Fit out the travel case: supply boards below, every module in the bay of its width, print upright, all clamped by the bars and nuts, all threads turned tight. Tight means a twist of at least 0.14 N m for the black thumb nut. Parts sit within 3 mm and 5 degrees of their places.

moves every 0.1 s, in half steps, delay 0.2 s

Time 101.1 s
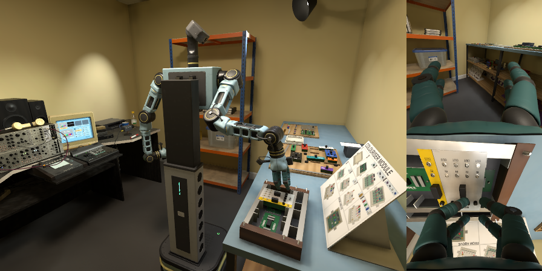C516 R588615457525597495535496593017t518484631i519517631m481516631r481483631e513557505 L443642632585490552551496414112t519566631i519434631m481434631r481566631e401571606

R594504646500448500500e529522507
R590506647500446500500e538522504
R587506650500446500500e546522502
R583506651500446500500e552522502
R581506652500448500500e561522504
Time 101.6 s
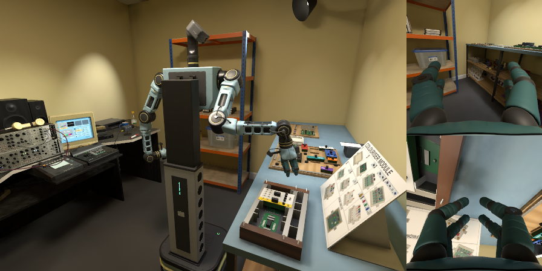C516 R606616485525597503502497600017t518484631i519517631m481516631r481483631e519562506 L443642632585490552551496414112t519566631i519434631m481434631r481566631e401571606

R579506652500448500500e568522504
R578506653501448498500e577522508
R574506654501446498500e584520510
R571504653499446498500e590518517
R568504656499446498500e597516521
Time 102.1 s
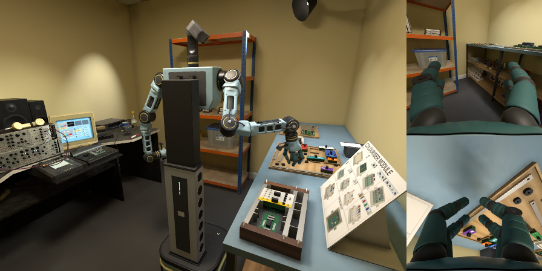C516 R624618520522597512460498592017t518484631i519517631m481516631r481483631e534567507 L443642632585490552551496414112t519566631i519434631m481434631r481566631e401571606

R567504654499448498500e602514530
R564506657502448499500e606510537
R562504655502448499500e606504547
R560504656501446498500e607498558
R557504654501446498500e606492568
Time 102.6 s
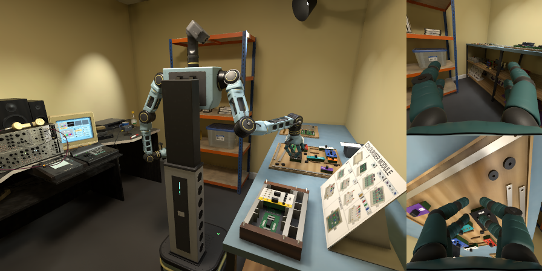C516 R637619550517597518431498572017t518484631i519517631m481516631r481483631e556569514 L443642632585490552552496414112t519566631i519434631m481434631r481566631e401571606

R555504653501448498500e602488578
R553504647501450498500e596482585
R546502630501456498500
R535500604501466498500
R522500571501478498500
